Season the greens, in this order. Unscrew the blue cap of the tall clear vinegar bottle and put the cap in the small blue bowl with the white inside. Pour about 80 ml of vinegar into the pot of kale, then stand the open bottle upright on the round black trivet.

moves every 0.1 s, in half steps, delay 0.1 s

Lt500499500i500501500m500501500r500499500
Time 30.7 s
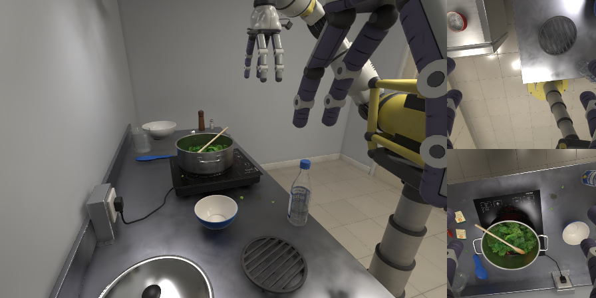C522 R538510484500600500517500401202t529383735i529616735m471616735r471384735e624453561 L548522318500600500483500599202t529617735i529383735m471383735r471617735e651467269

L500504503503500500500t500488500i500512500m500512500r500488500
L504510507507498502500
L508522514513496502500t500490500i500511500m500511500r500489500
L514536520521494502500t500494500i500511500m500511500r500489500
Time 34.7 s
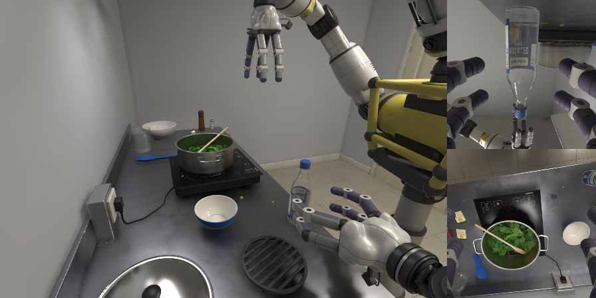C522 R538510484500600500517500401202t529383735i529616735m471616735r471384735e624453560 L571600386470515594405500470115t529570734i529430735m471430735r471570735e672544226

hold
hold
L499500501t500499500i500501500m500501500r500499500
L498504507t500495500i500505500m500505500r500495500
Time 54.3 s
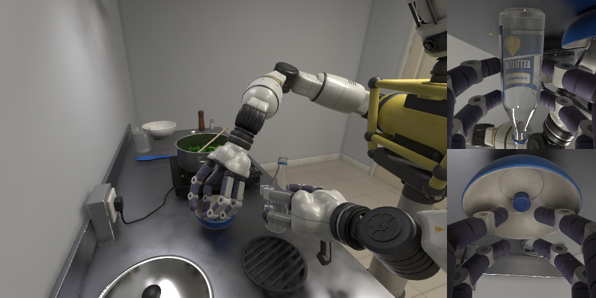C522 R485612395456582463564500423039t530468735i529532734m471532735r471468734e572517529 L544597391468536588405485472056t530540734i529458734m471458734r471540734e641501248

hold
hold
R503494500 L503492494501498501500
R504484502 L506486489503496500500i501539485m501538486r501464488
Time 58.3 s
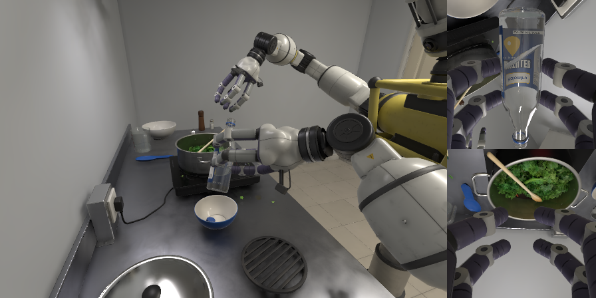C522 R501543514443578474542500409039t530468735i529532734m471532735r471468734e627500622 L498566403421537550439440448056t530541734i529459733m471458733r471541734e608589266

R507494609500508500500e554528551 L435494565470508509500i502539486m502538487r502464488
R508492611499508501500e554532548 L433494566470510509500t499475493i502539486m502538487r502464488
R508494611499508501500e552534547 L433496569470510509500i502539486m502538487r502464488
R508496608501506501500e550532541 L434496570473510509500i502539486m502538487r502464488
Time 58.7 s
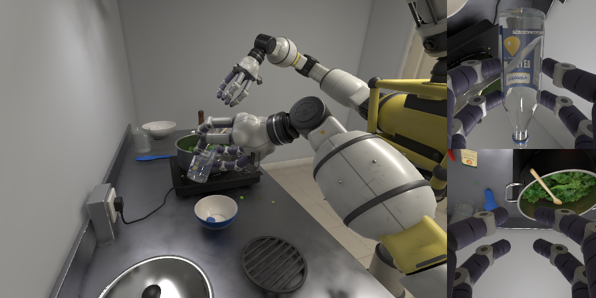C522 R502542537441577476537500407039t530468735i529532734m471532735r471468734e638507633 L484566418423544547439427468056t529541734i529459733m471458733r471540734e593580282

R507494606501506501500 L434494570473510509500t500475492i502539486m502538487r502464488
R509496602501508501500 L433496572470510509500i502538486m502538487r502464488
R506496588499508501500 L434496573470510509500i502539486m502538487r502464488
R505496567 L442498569473510509500i502539486m502538487r502464488
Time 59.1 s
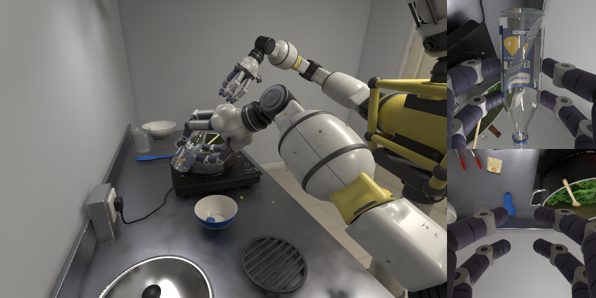C522 R504541558439576478533500406039t530468735i529532734m471532735r471468734e647514640 L470566433425550543441420490056t529541734i529459733m471458733r471541734e581570299

R503496538 L453500552476508509500i502539486m502538487r502464488
R501498516501502501500 L465500533477506511500i502539486m502538487r502464488
L478502518480502514500i502539486m502538487r502464488
L490506507480500514500i502539486m502538487r502463488
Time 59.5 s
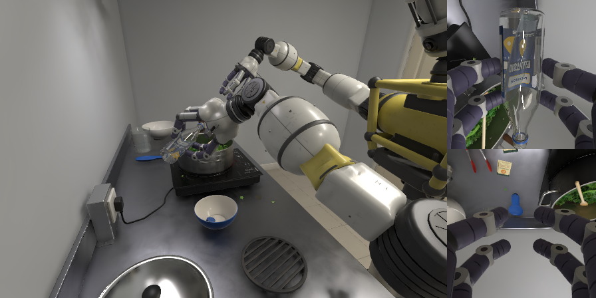C522 R504540564439576478533499405039t530468735i529532734m471532735r471468734e649516642 L462567442424553538446416508056t529541734i529459733m471458733r471541734e576562311

L497506500484500512500i502538486m502538487r502463488
L499506496487500510500i501539486m502538487r502464488
L500504494490500507500i501539486m502538487r502464488
L500502497t500472491i500539487m500539487r500461486
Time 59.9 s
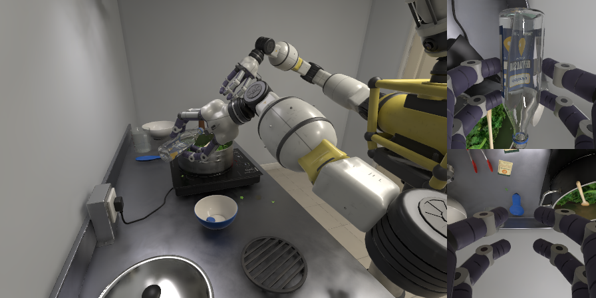C522 R504540564438576479532500405039t530468735i529532734m471532735r471468734e649516642 L462569442420551532452414517056t529541734i529459733m471458733r471540734e575561312

hold
hold
hold
L500498500499500501500
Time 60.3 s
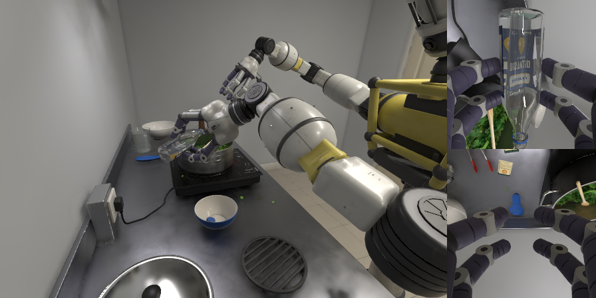C522 R504540564438576479532500405039t530468735i529532734m471532735r471468734e649516642 L462569442420551532452414517056t530540734i529458734m471458734r471540734e575561312

hold
hold
hold
hold
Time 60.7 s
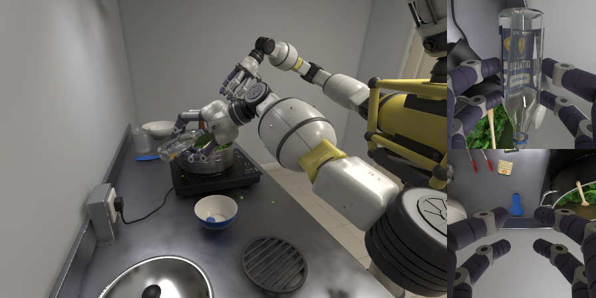C522 R504540564438576479532500405039t530468735i529532734m471532735r471468734e649516642 L462569442420551532453414518056t530540734i529458734m471458734r471540734e575561312

hold
hold
hold
hold
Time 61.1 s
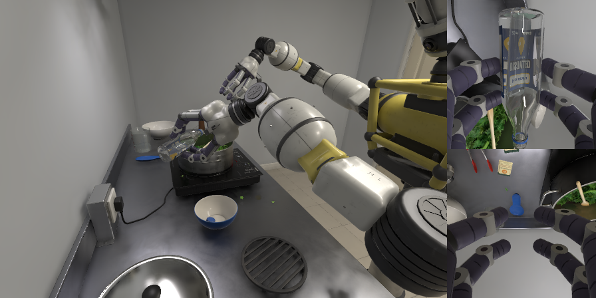C522 R504540564438576479532500405039t530468735i529532734m471532735r471468734e649516642 L462569442420551532453414518056t530540734i529458734m471458734r471540734e575561312

hold
hold
hold
hold
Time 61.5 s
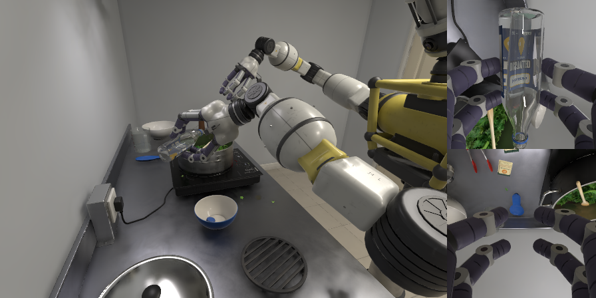C522 R504540564438576479532500405039t530468735i529532734m471532735r471468734e649516642 L462569442420551532453414518056t530540734i529458734m471458734r471540734e575561312

hold
hold
hold
hold
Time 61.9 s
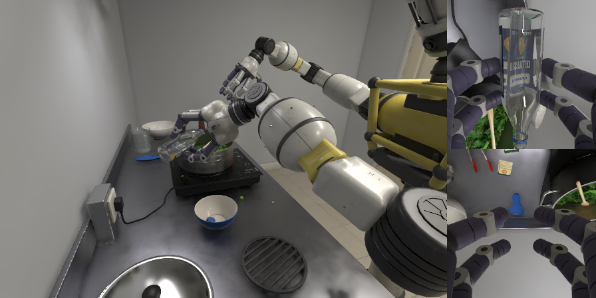C522 R504540564438576479532500405039t530468735i529532734m471532735r471468734e649516642 L462569442420551532453414518056t530540734i529458734m471458734r471540734e575561312

hold
hold
hold
hold
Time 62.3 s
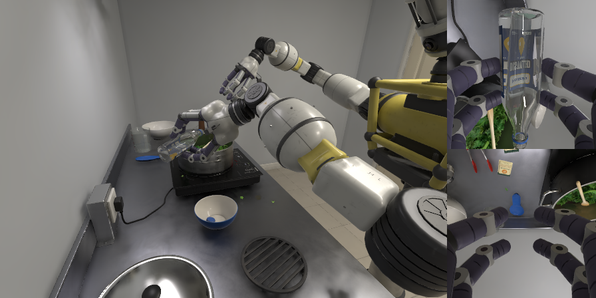C522 R504540564438576479532500405039t530468735i529532734m471532735r471468734e649516642 L462569442420551532453414518056t530540734i529458734m471458734r471540734e575561312

hold
hold
hold
hold
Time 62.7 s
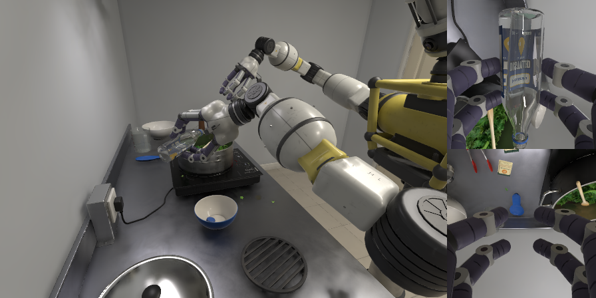C522 R504540564438576479532500405039t530468735i529532734m471532735r471468734e649516642 L462569442420551532453414518056t530540734i529458734m471458734r471540734e575561312

hold
hold
hold
hold
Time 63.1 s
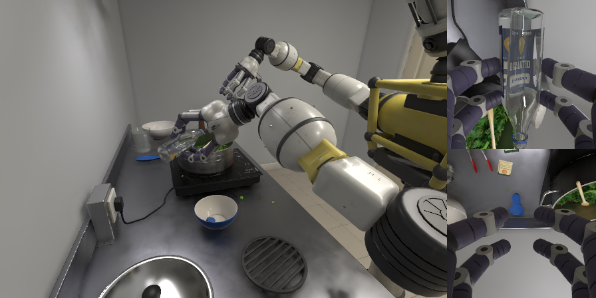C522 R504540564438576479532500405039t530468735i529532734m471532735r471468734e649516642 L462569442420551532453414518056t530540734i529458734m471458734r471540734e575561312

hold
L501498499499500501500
hold
L503498500494500503500
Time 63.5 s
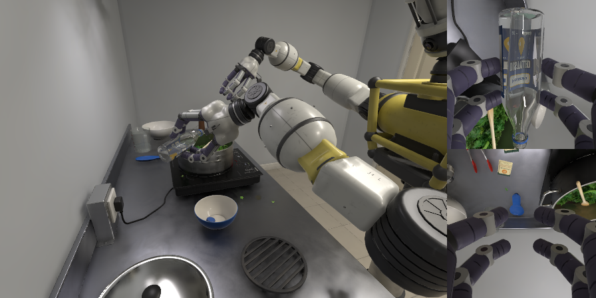C522 R504540564438576479532500405039t530468735i529532734m471532735r471468734e649516642 L462569442420550531453414518056t530540734i529458734m471458734r471540734e575561312

L501498501493500504500
L501498501491500505500
L500500500491500505500
L503500500491500505500
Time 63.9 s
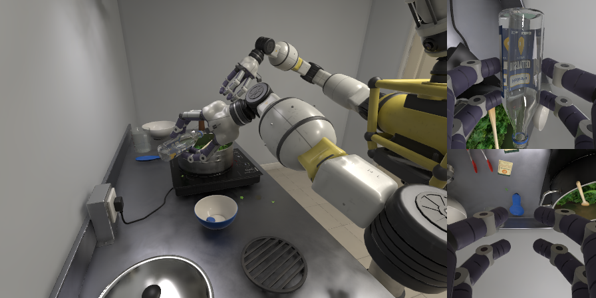C522 R504540564438576479532500405039t530468735i529532734m471532735r471468734e649516642 L461569441418550529456413523056t530540734i529458734m471458734r471540734e575559313

L503500503491500505500
L503498503491500505500
L501500501493500504500
L503500500494500503500
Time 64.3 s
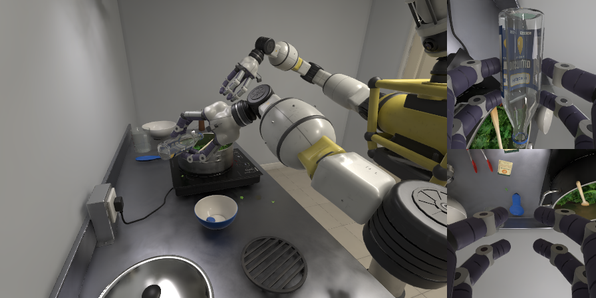C522 R504540564438576479532500405039t530468735i529532734m471532735r471468734e649516642 L462569442416548526459413528056t530540734i529458734m471458734r471540734e575558314

hold
L501496501499500501500
L500496500499500501500
hold
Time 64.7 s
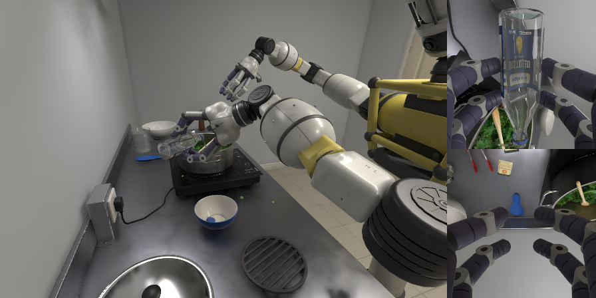C522 R504540564438576479532500405039t530468735i529532734m471532735r471468734e649516642 L462569442416548525459414529056t530540734i529458734m471458734r471540734e574558314

L501496499499500501500
hold
L501498501499500501500
L501498501
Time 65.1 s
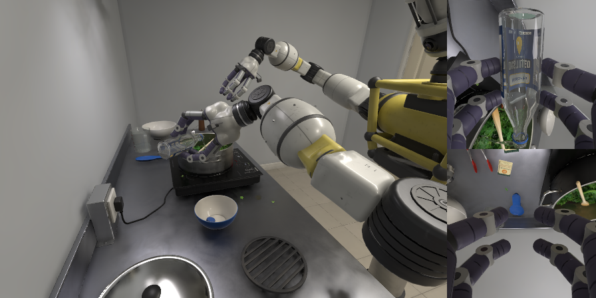C522 R504540564438576479532500405039t530468735i529532734m471532735r471468734e649516642 L462569442416548525460414530056t530540734i529458734m471458734r471540734e574558314

L501498501497500500500
hold
L501496499497500503500
L501496499
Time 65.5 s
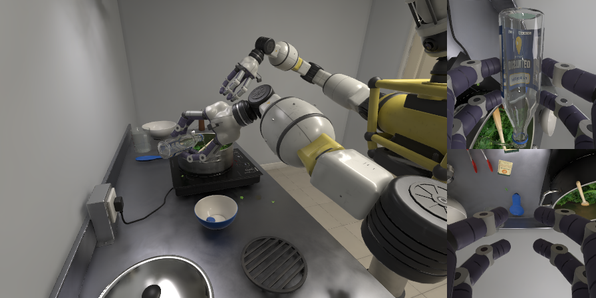C522 R504540564438576479532500405039t530468735i529532734m471532735r471468734e649516642 L462569442415548524460414532056t530540734i529458734m471458734r471540734e574557315

hold
L501498501499500501500
hold
hold
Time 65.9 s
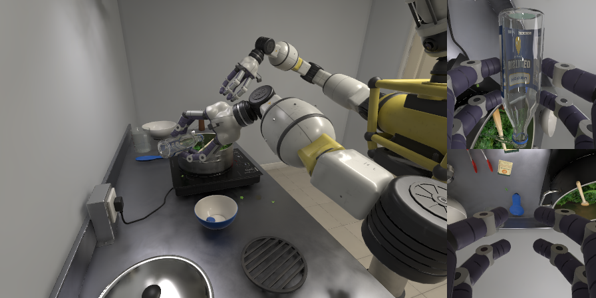C522 R504540564438576479532500405039t530468735i529532734m471532735r471468734e649516642 L462569442415547523461414532056t530540734i529458734m471458734r471540734e574557315

L500496500499500501500
hold
L501496501497500500500
hold
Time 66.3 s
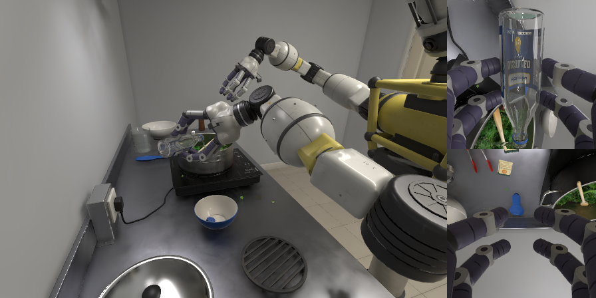C522 R504540564438576479532500405039t530468735i529532734m471532735r471468734e649516642 L462569442415547523461414533056t530540734i529458734m471458734r471540734e574556315

L501496499499500501500
L501498499
L501498499499500501500
hold
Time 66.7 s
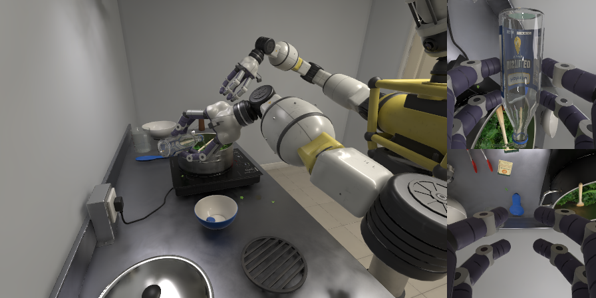C522 R504540564438576479532500405039t530468735i529532734m471532735r471468734e649516642 L462569442415547523462414534056t530540734i529458734m471458734r471540734e574556315

L500496500500500500500
L500498500506500497500
L500498497510500496500
L499498496513500493500
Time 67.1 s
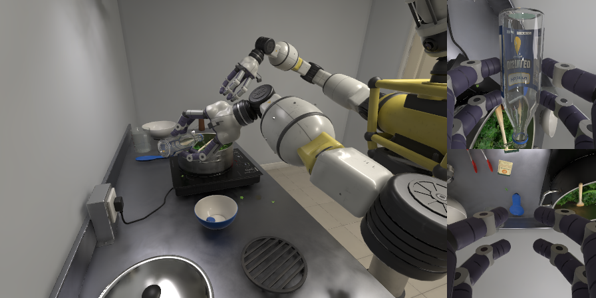C522 R504540564438576479532500405039t530468735i529532734m471532735r471468734e649516642 L462569442415548524460414531056t530540734i529458734m471458734r471540734e574557315

L499496496517500492500
L500494497520500489500
L501496499522500488500
L500490500526500487500
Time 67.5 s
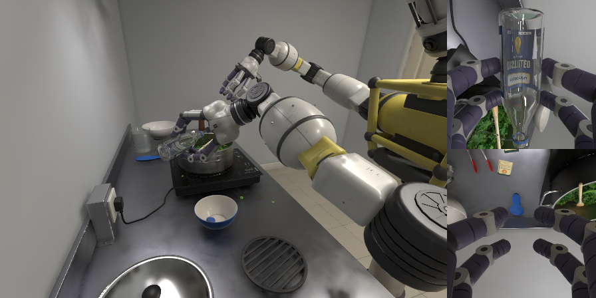C522 R504540564438576479532500405039t530468735i529532734m471532735r471468734e649516642 L462569442419550530454414521056t530540734i529458734m471458734r471540734e575559313

L500486500530500485500
L503482497532500484500
L507482493532502484500
L515482483532504484500
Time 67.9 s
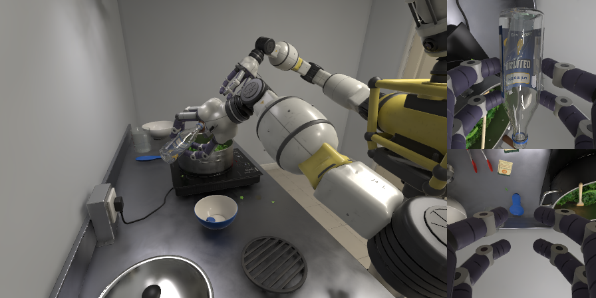C522 R504540564438576479532500405039t530468735i529532734m471532735r471468734e649516642 L463566442426552542443418500056t530540734i529458734m471458734r471540734e577564309

L522486471529506484500
L531488451527510485500
L537490437527512485500
L542494428524512485500
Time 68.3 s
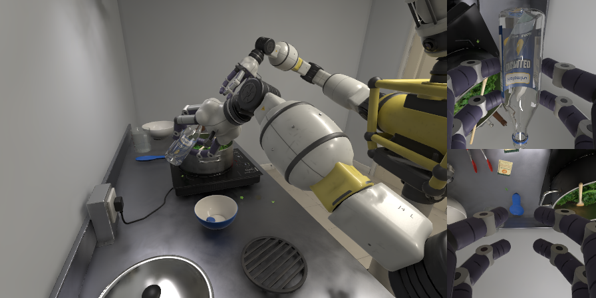C522 R504540564438576479532500405039t530468735i529532734m471532735r471468734e650516642 L469563434435550557433427487056t530540734i529458734m471458734r471540734e583571296

L544498428524514485500
L547500428525514482500
L549504426525514482500
L552508426523516481500
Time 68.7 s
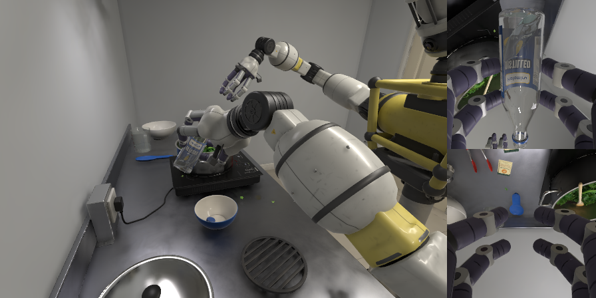C522 R504540564438576479532500405039t530468735i529532734m471532735r471468734e650517642 L478563421445546569425437482056t530540734i529458734m471458734r471540734e590577284

L554514427523516481500
L553516428520516481500
L556520428519516479500
L559522428519516479500
